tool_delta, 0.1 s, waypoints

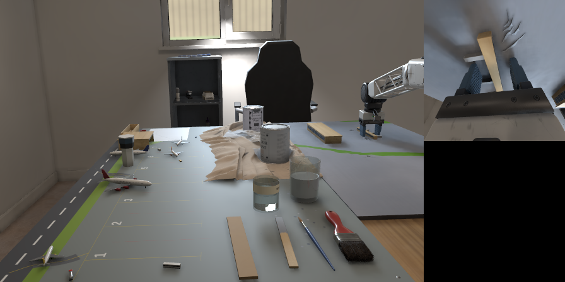R 710 398 1721, 0 100 9, -100 0 -2, 56. Camera 414, -1 23 97, 100 3 0

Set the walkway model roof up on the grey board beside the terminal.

R500499500500500500538
